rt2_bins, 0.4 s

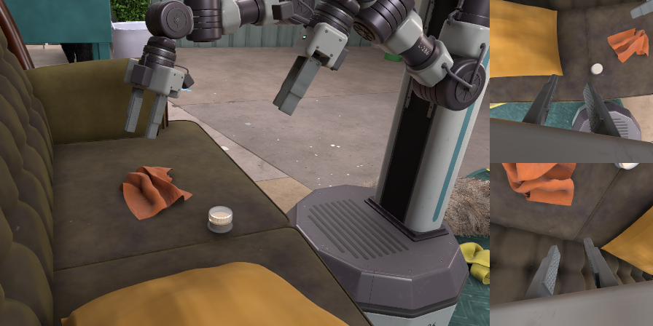R 665 8 603, 32 22 -92, -60 80 -1, 44. L 468 215 714, 46 1 -89, -30 -94 -16, 47. Camera 781 780 926, -37 -82 -44, -92 38 7

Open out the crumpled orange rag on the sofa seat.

0 128 128 100 128 128 128 148 128 128 100 128 128 128 141
